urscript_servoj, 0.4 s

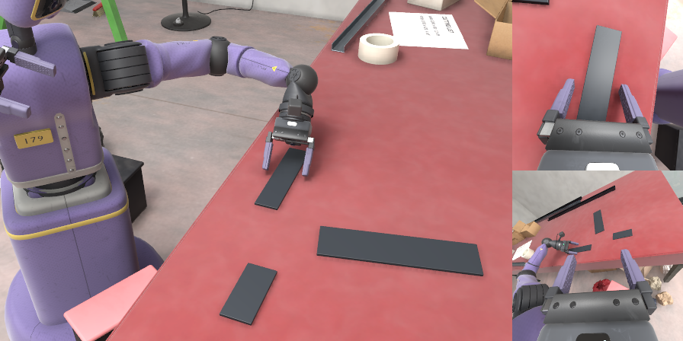R joints 99 30 -23 135 79 -83 -125, 359 4 912, 49 82 -29, 77 -56 -31, 68. L joints 135 120 -109 96 -61 73 -67, 313 413 639, 55 -44 -71, -63 -78 0, 68. Torso joints 34. Camera 1072 20 1240, -75 32 -58, 40 92 0
servoj([1.7327, 0.5232, -0.4072, 2.3514, 1.3813, -1.4533, -2.1773]) # right
rq_move(0) # right
servoj([2.3567, 2.1022, -1.9076, 1.6729, -1.0709, 1.2715, -1.1738]) # left
rq_move(0) # left
set_torso([0.034])

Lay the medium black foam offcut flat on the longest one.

servoj([2.3574, 2.1014, -1.9316, 1.6672, -1.0687, 1.2528, -1.1896]) # left
